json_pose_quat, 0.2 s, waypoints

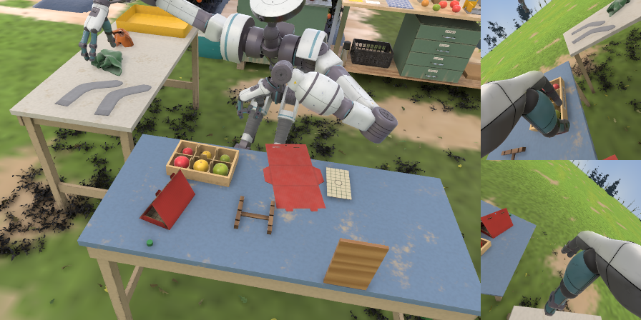R 643 -559 419, 0 0 -100, 100 0 0, 119, tips 21 -14 152, 30 130 154, 6 130 155. L 492 41 199, -1 0 -100, -43 90 1, 23, tips 22 -28 153, 23 -89 155, 9 -54 93. Base. Camera 1735 455 1074, -71 -25 -65, -38 92 6
{"right": {"position": [0.643, -0.559, 0.419], "rotation": [0.001, -0.707, -0.707, 0.001], "gripper": 0.119, "thumb": [0.021, -0.014, 0.152], "index": [0.030, 0.130, 0.154], "middle": [0.006, 0.130, 0.155]}, "left": {"position": [0.492, 0.041, 0.199], "rotation": [0.003, 0.220, -0.975, -0.002], "gripper": 0.023, "thumb": [0.022, -0.028, 0.153], "index": [0.023, -0.089, 0.155], "middle": [0.009, -0.054, 0.093]}, "base": [0.000, 0.000, 0.000]}

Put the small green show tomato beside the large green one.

{"done": true}
